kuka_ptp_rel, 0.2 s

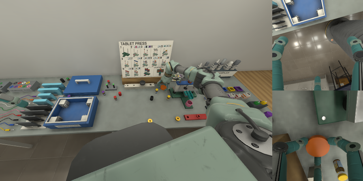R joints 65 46 -83 53 -121 83 39, 558 -453 22, 0 0 -100, -57 82 0, 51, tips 0 -33 146, 29 17 146, -29 17 146. L joints 132 67 -96 122 -111 138 -83, 329 329 451, 0 0 -100, 0 -100 0, 142, tips 0 82 147, 71 -41 147, -71 -41 147. Torso joints 469. Base. Camera 98 -24 679, 59 -20 -78, -31 -95 0

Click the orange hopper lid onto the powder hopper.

R: PTP_REL {A1 3.53, A2 2.58, A3 -1.29, A4 4.88, A5 -0.67, A6 3.74, A7 -1.34}
R: GRIP(36.7)
